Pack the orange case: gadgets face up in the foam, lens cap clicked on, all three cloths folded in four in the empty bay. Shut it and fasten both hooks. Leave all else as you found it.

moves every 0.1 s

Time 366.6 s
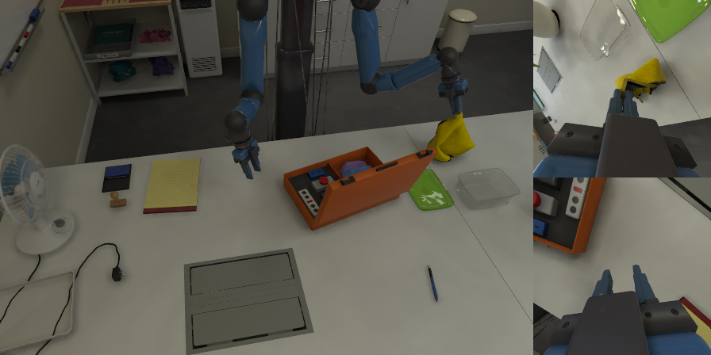C547 R487756492525595482443500418039e484728576 L692728552539586467434551555007e614727602

L501471500495501494500
L501471498495501494500
L501471497494501494500
L501471496494501494500
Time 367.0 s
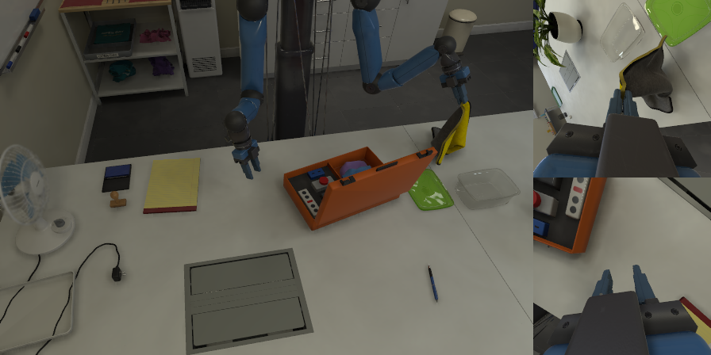C547 R487756492525595482443500418039e484728576 L692716551546580460440560552007e616726601

L501471496494501493500
L501471496494501493500
L501471496495501494500
L500471495495501494500
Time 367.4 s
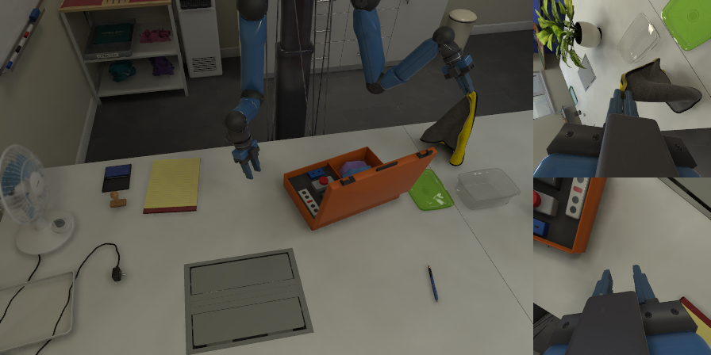C547 R487756492525595482443500418039e484728576 L693702549553570453448571547007e619725599

L499471494494501494500
L498471493494502494500
L498472492495502494500
L497471492495502494500
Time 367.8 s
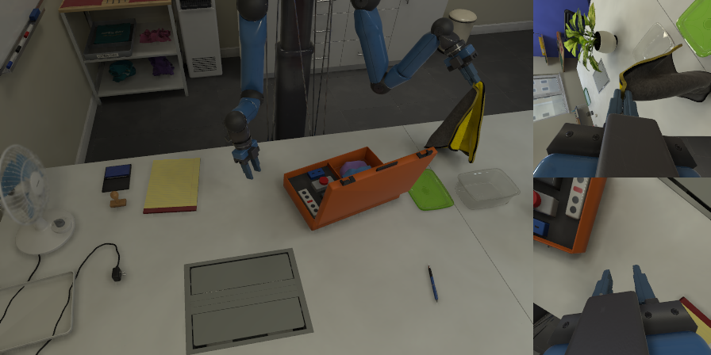C547 R487756492525595482443500418039e484728576 L692689546558561446456579542007e623723597

L497472491495502495500
L497471491495502495500
L497472492495501495500
L498478493496501496500
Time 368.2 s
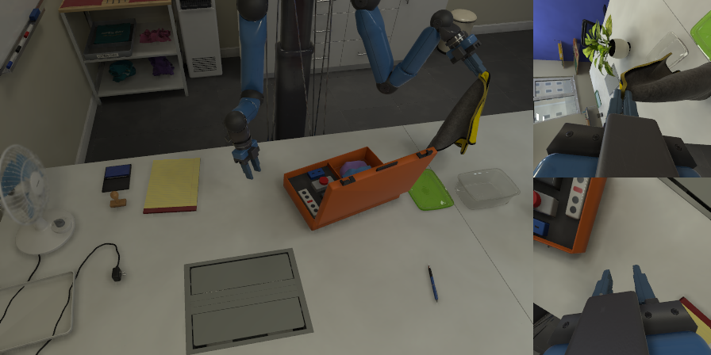C547 R487756492525595482443500418039e484728576 L691678542560554441462584537006e628721593

L498484495497501497500
L499492498
hold
L500499500
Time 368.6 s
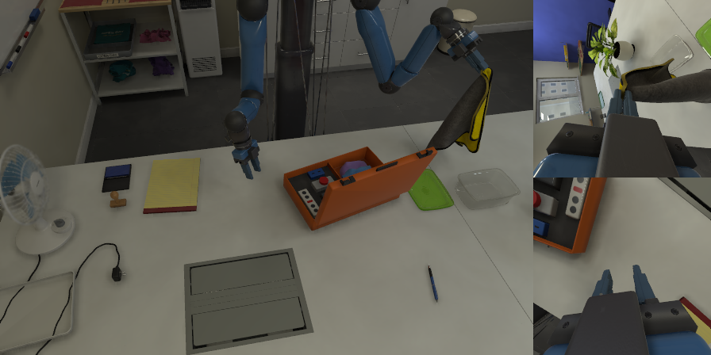C547 R487756492525595482443500418039e484728576 L690674541561550439464586536006e630719591

hold
hold
hold
hold
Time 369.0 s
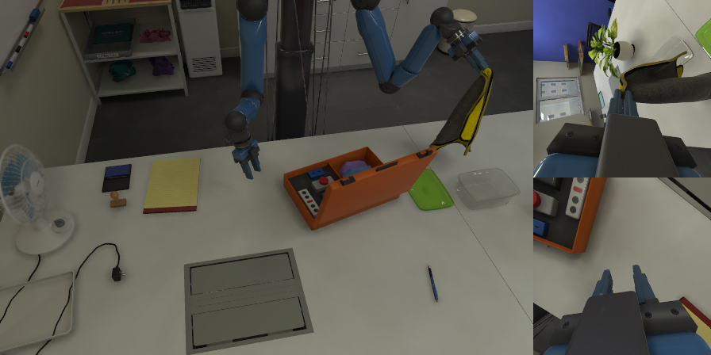C547 R487756492525595482443500418039e484728576 L690674541561550439464586536006e630719591

hold
hold
hold
hold
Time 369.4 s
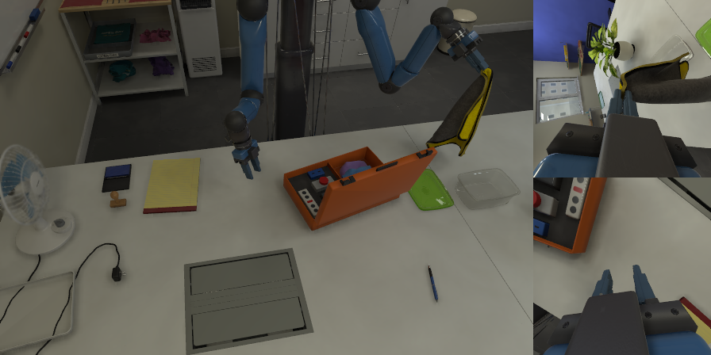C547 R487756492525595482443500418039e484728576 L690674541561550439464586536006e630719591

hold
hold
hold
hold
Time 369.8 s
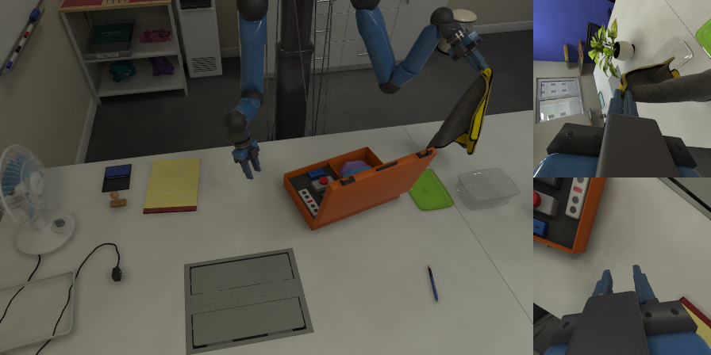C547 R487756492525595482443500418039e484728576 L690674541561550439464586536006e630719591

hold
hold
hold
hold
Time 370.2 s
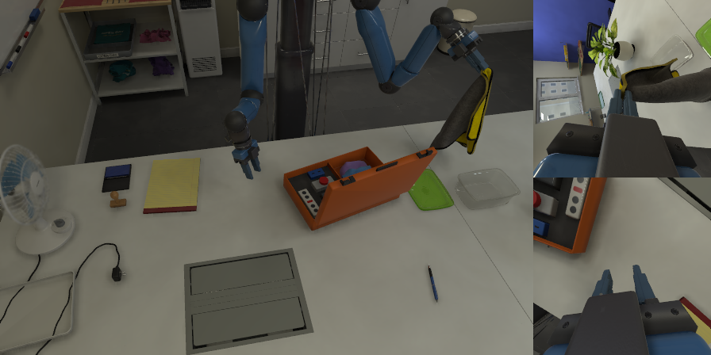C547 R487756492525595482443500418039e484728576 L690674541561550439464586536006e630719591

hold
hold
hold
hold
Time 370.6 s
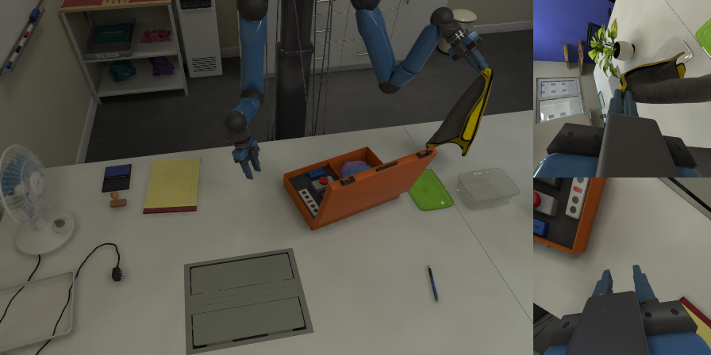C547 R487756492525595482443500418039e484728576 L690674541561550439464586536006e630719591

hold
hold
hold
hold
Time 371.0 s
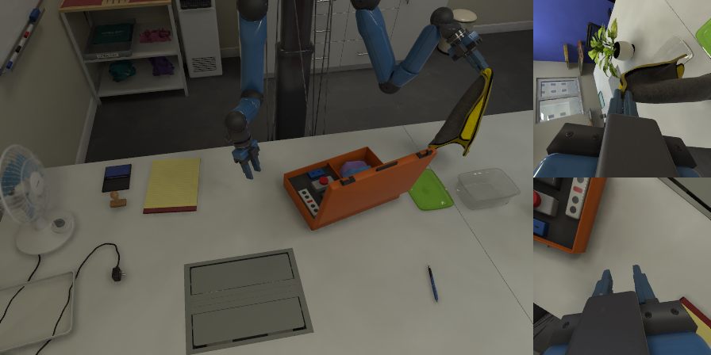C547 R487756492525595482443500418039e484728576 L690674541561550439464586536006e630719591

hold
hold
hold
hold
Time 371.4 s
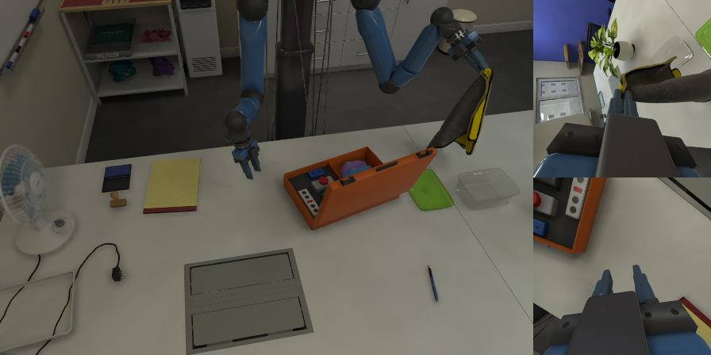C547 R487756492525595482443500418039e484728576 L690674541561550439464586536006e630719591

hold
hold
hold
hold
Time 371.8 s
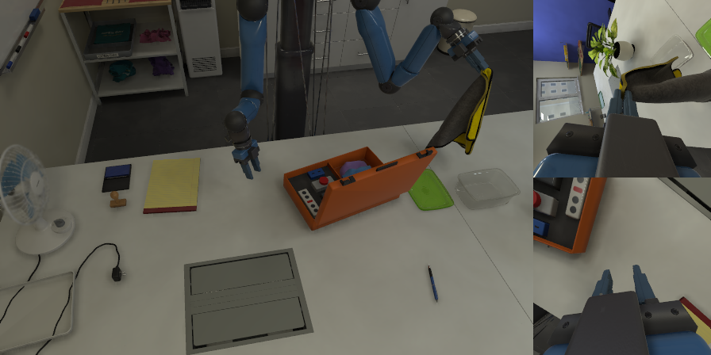C547 R487756492525595482443500418039e484728576 L690674541561550439464586536006e630719591

hold
hold
hold
hold
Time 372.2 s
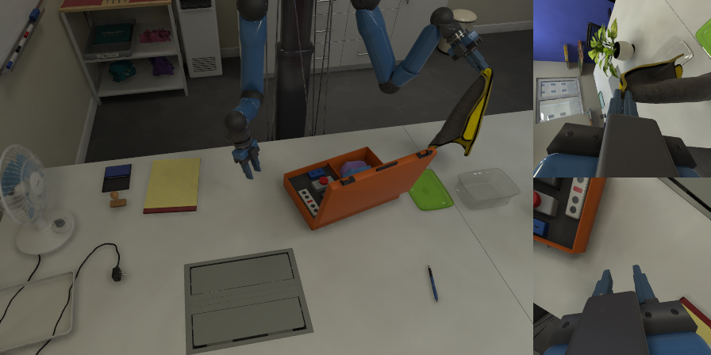C547 R487756492525595482443500418039e484728576 L690674541561550439464586536006e630719591

hold
hold
hold
hold
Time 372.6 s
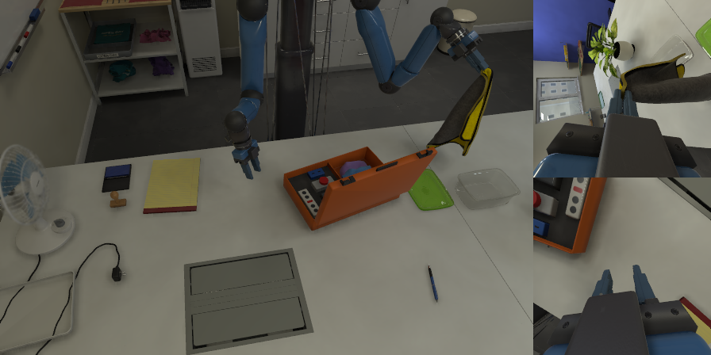C547 R487756492525595482443500418039e484728576 L690674541561550439464586536006e630719591

hold
hold
hold
hold
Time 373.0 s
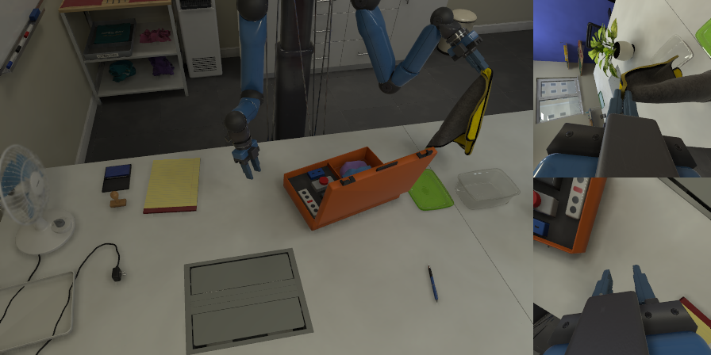C547 R487756492525595482443500418039e484728576 L690674541561550439464586536006e630719591

hold
hold
hold
hold
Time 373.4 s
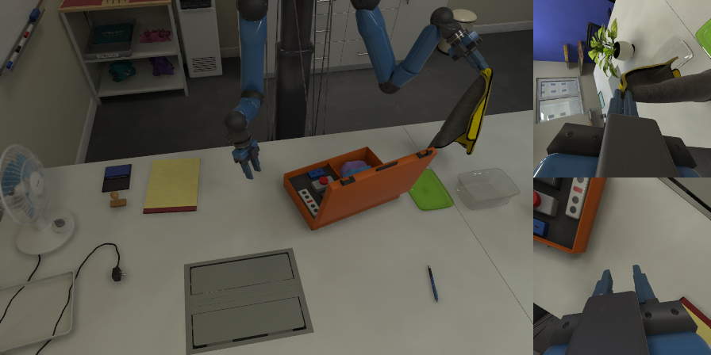C547 R487756492525595482443500418039e484728576 L690674541561550439464586536006e630719591

hold
hold
hold
hold
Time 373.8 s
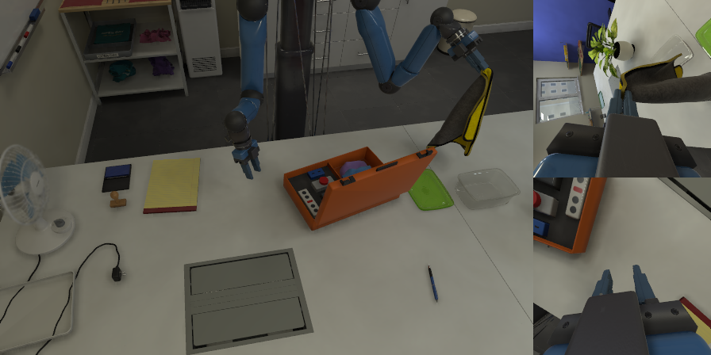C547 R487756492525595482443500418039e484728576 L690674541561550439464586536006e630719591

hold
hold
hold
hold
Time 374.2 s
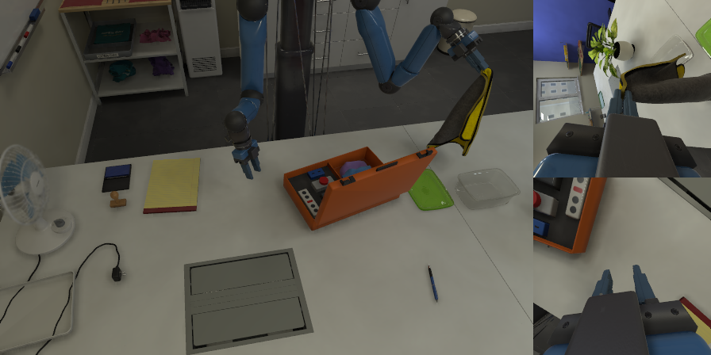C547 R487756492525595482443500418039e484728576 L690674541561550439464586536006e630719591

hold
hold
hold
hold
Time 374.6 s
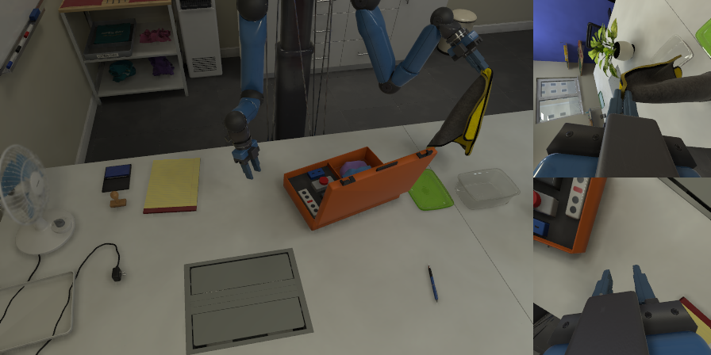C547 R487756492525595482443500418039e484728576 L690674541561550439464586536006e630719591

hold
hold
hold
hold
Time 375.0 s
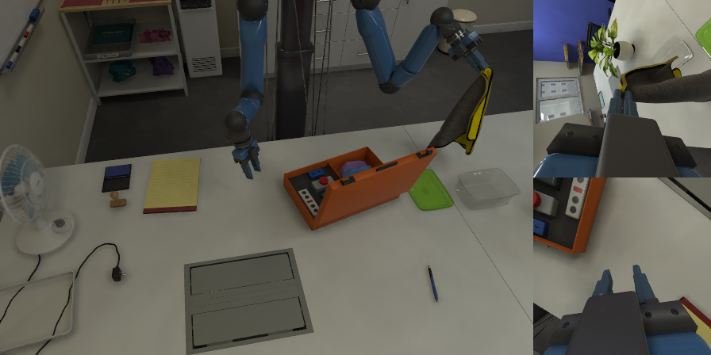C547 R487756492525595482443500418039e484728576 L690674541561550439464586536006e630719591

hold
hold
hold
hold
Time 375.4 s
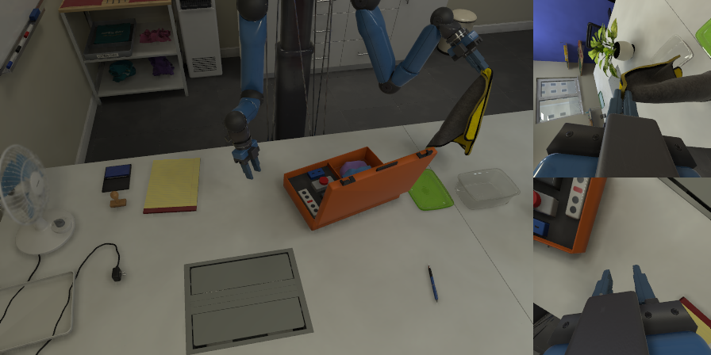C547 R487756492525595482443500418039e484728576 L690674541561550439464586536006e630719591

hold
hold
hold
hold
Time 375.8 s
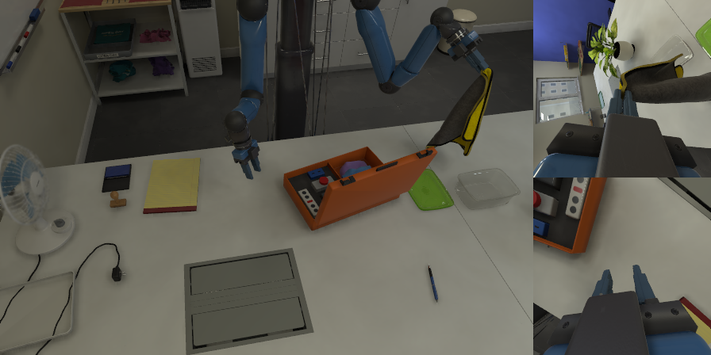C547 R487756492525595482443500418039e484728576 L690674541561550439464586536006e630719591

hold
hold
hold
hold
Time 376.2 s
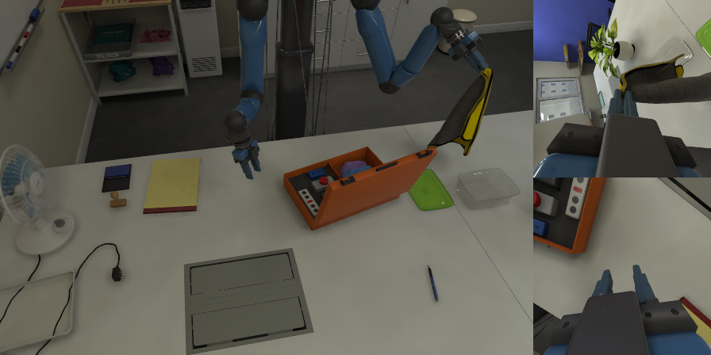C547 R487756492525595482443500418039e484728576 L690674541561550439464586536006e630719591

hold
hold
hold
hold
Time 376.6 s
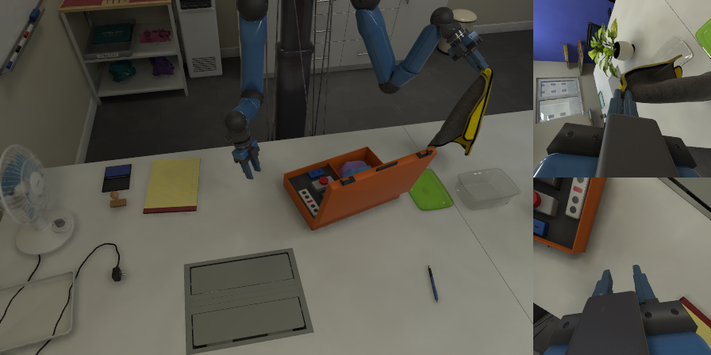C547 R487756492525595482443500418039e484728576 L690674541561550439464586536006e630719591

hold
hold
hold
hold
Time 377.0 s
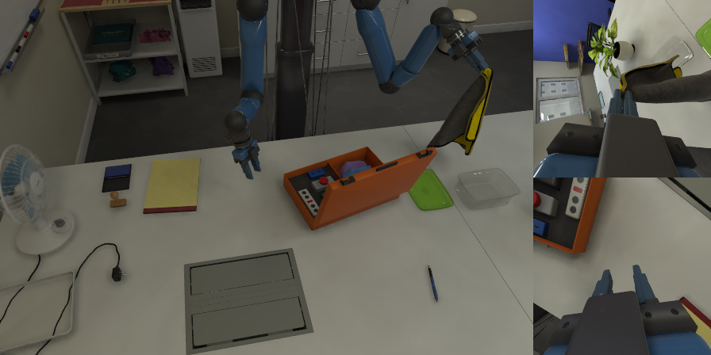C547 R487756492525595482443500418039e484728576 L690674541561550439464586536006e630719591

hold
hold
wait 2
R500497500 L500497501
R500490500e500491500 L500491501e499492501
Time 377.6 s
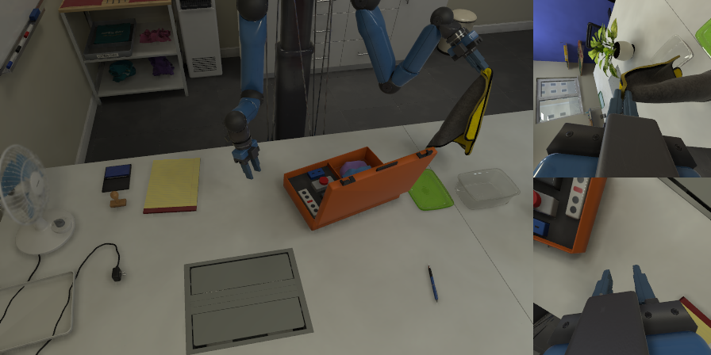C547 R487756492525595482442500418039e484728576 L690674541561550439464586536006e631719591

R500482500e500482500 L500482500e498483501
R500477501e500478500 L499476500e500478500
R500474501e500479499 L499473501e504477498
R500476500e500479499 L500476501e502478499
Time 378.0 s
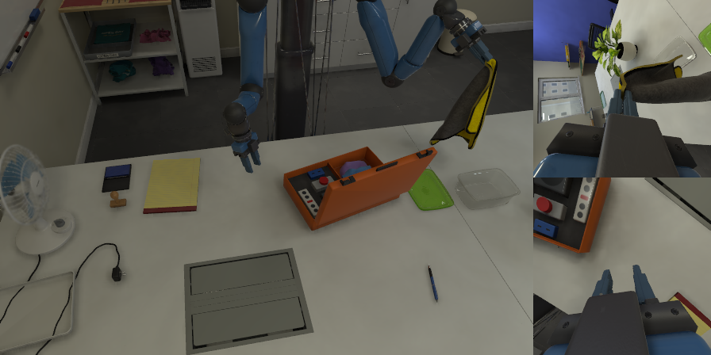C547 R487746492525595482443500418039e484719576 L690664541561550439464586536006e632710590

R500479500e500479500 L500479500e500480501
R500481500e500480501 L500481499e498481502
R499486500e500480502 L500485500e494484504
R499494501e500488502 Le494492504
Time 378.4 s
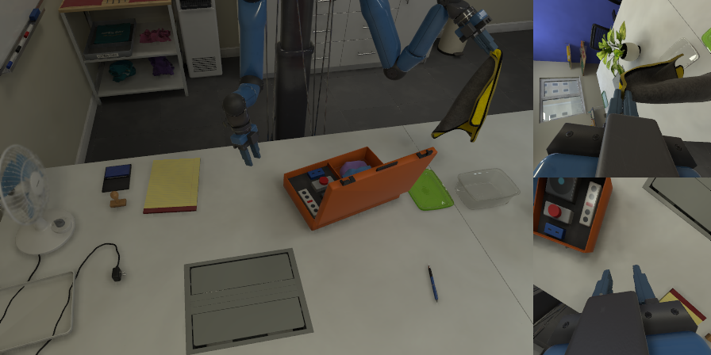C547 R487737492525595482443500418039e484710576 L690656541561550439464586536006e631701591

R500499501
hold
L500498499499500499500
hold
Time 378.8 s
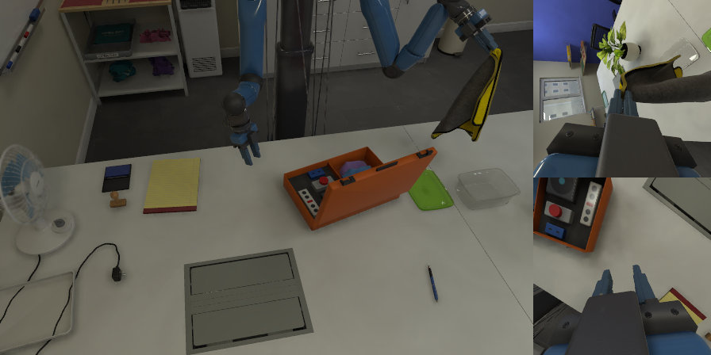C547 R487737492525595482443500418039e484709576 L690655541561550439465587535006e630701591

hold
hold
B500493500
B500483500
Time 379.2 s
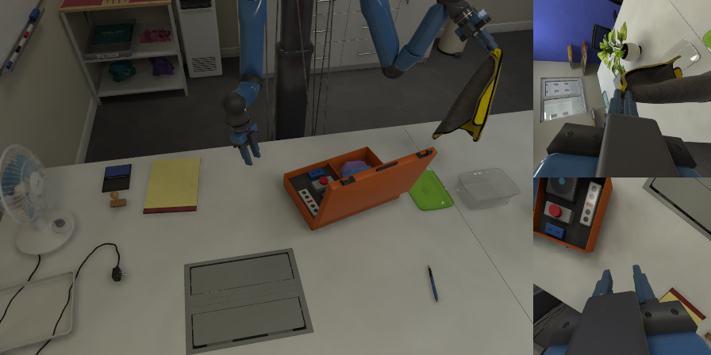C547 R487737492525595482442500418039e483709576 L690656541561550439465587535006e629701591

B500471501
B500461501
B501453500
B501448500
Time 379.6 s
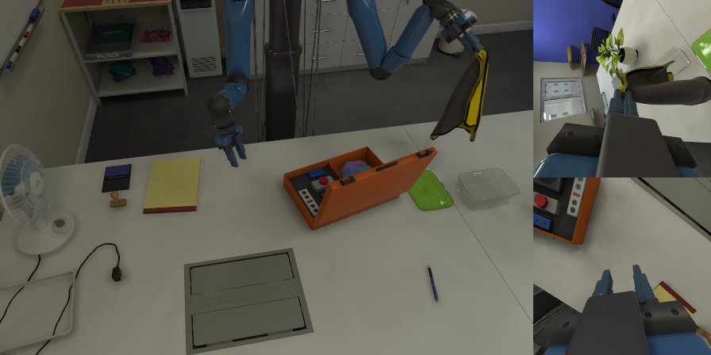C547 R471737489525595482443500418039e467709573 L674656538561550439465587535006e613701589

B500445500
B500445501
B501448501
B501452501
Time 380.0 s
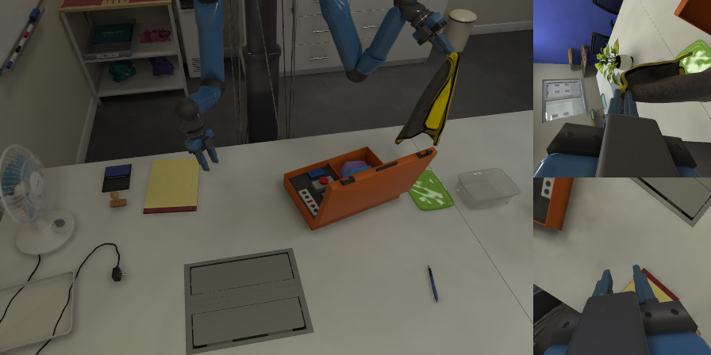C547 R446737485526595482443500418039e443709569 L649655534562550439465587535006e589701584

B500458500
B500466500
B500476500
B500487500
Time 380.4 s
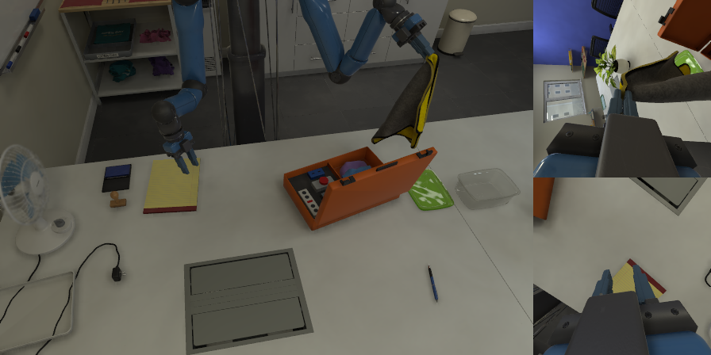C547 R431738482526595482443500418039e427709566 L634655531562549439465587535006e573701582

hold
hold
hold
hold
